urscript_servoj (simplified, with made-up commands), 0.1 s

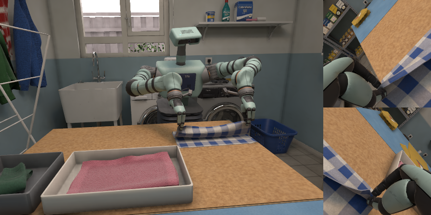R joints 90 37 -50 67 73 -88 70, 737 -116 879, 3 0 -100, 100 2 3, 0, tips 13 35 103, 14 44 104, 6 38 52. L joints 111 52 -95 73 92 -60 71, 730 164 880, 3 -1 -100, -100 2 -3, 0, tips 13 -36 102, 14 -44 103, 6 -38 53. Torso joints 129. Base. Camera 1479 -253 1161, -96 8 -25, 9 100 -2
right: servoj([1.5732, 0.6512, -0.8669, 1.1752, 1.2696, -1.5405, 1.2225])
right: rq_move(255)
right: set_thumb([0.013, 0.035, 0.103])
right: set_index([0.014, 0.044, 0.104])
right: set_middle([0.006, 0.038, 0.052])
left: servoj([1.9440, 0.9067, -1.6543, 1.2786, 1.5993, -1.0498, 1.2407])
left: rq_move(255)
left: set_thumb([0.013, -0.036, 0.102])
left: set_index([0.014, -0.044, 0.103])
left: set_middle([0.006, -0.038, 0.053])
set_torso([0.129])
set_base([0.000, 0.000, 0.0000])

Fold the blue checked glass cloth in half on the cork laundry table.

right: servoj([1.5667, 0.6084, -0.8794, 1.0862, 1.2004, -1.4555, 1.1843])
right: set_thumb([0.015, 0.054, 0.094])
right: set_index([0.018, 0.024, 0.094])
left: servoj([1.9059, 0.8596, -1.6546, 1.2045, 1.5525, -1.0070, 1.2376])
left: set_thumb([0.015, -0.053, 0.094])
left: set_index([0.018, -0.027, 0.094])
set_base([0.000, 0.000, -0.0002])
